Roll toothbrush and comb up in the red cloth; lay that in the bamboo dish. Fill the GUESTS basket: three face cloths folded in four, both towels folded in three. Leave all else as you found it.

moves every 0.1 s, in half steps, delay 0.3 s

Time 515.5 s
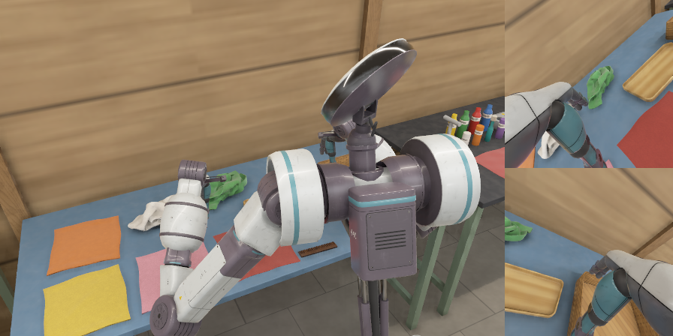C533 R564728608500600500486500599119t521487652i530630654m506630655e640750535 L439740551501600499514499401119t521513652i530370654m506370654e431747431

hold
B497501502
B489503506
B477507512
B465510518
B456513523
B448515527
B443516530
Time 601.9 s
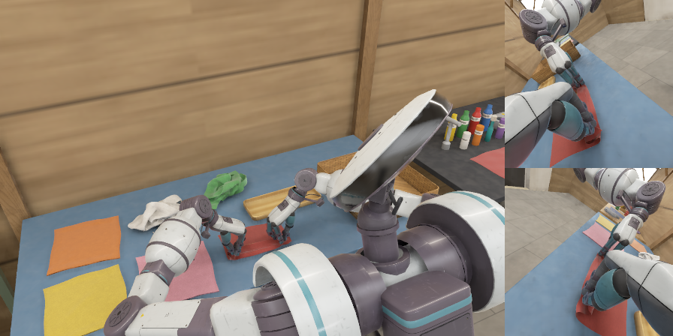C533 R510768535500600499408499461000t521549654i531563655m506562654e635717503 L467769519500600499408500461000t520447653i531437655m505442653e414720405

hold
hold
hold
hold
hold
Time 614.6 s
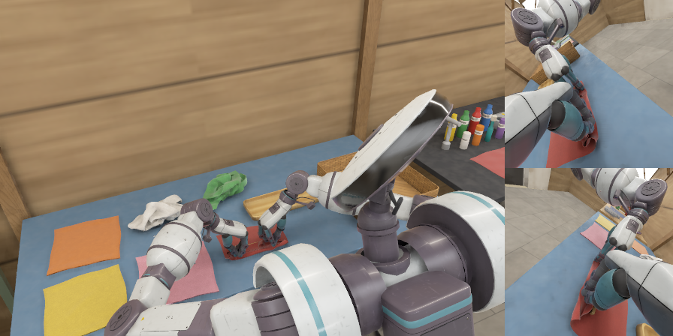C533 R502769532500600500408500461000t518553653i530561654m505562654e628719503 L469772518501600501408501461000t522443651i530432654m507442653e414722403

hold
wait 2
R501500497 L501502497
R504500494 L504502494
R504502489 L504500489
R505502487 L505500487
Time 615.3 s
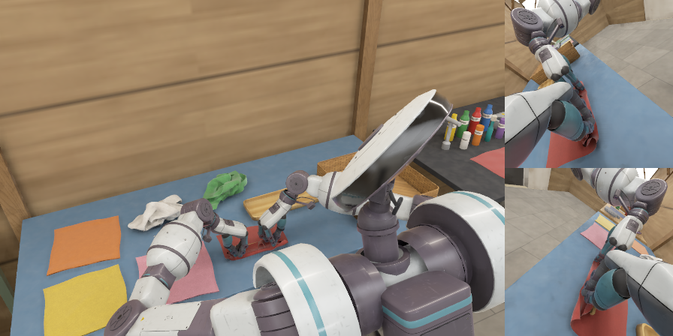C533 R502769532500600500408500461000t518553653i530561654m505562654e628719503 L469771518501600501408501461000t522443651i530431654m507442653e414722403

R507500486 L506500484
R507500486 L506500484
R506502484 L507502486
R506506484 L509502485
R507508486 L507504486
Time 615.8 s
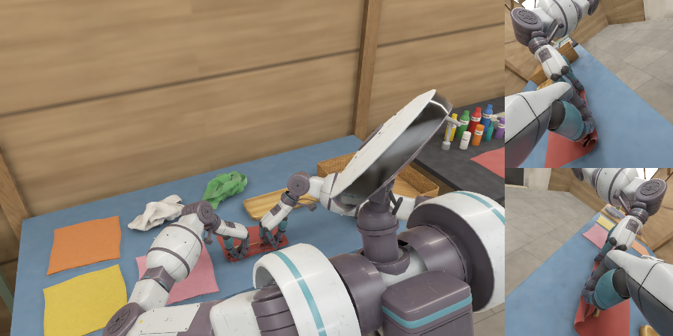C533 R504769529500600500408500461000t518553653i530561654m505562654e631719502 L470772515501600501408501461000t522443651i530431654m507442653e413722401

R507508486 L505504487
R507510486 L505504487
R505512487 L505504487
R507512486 L505504487
R508512483 L507504486
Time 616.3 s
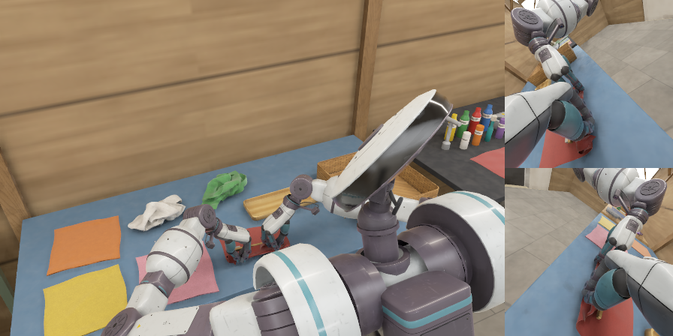C533 R505770525500600501408500461000t518553653i530561654m505562654e633720501 L472772511501600501408501461000t522443651i530431654m507442653e412722397

R506512484 L507502486
R507512486 L506502489
R506512489 L503502492
R503512492 L502502495
R503512497
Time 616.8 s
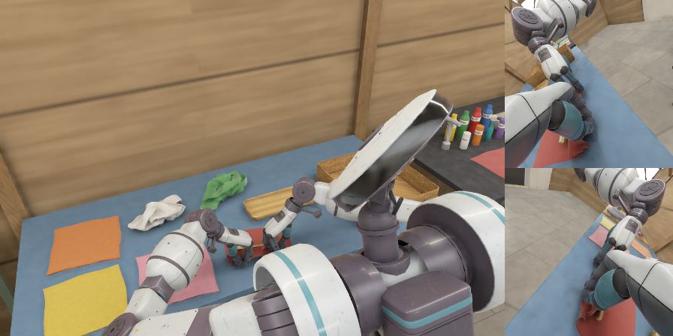C533 R507770522500600501408500461000t518553653i530561654m505562653e636721500 L473773507501600501408501461000t522443651i530431654m507442653e411723394

Lt503475488i499519492m500504496
hold
Lt504474487i499520491
Lt504473487i500521491
R502508499t506527488i498481492m501494497 L500494500t504478489i501517492m500502498
R502498499t504505497i500503500m501508500 L500482500t502500498i501502498m499491501
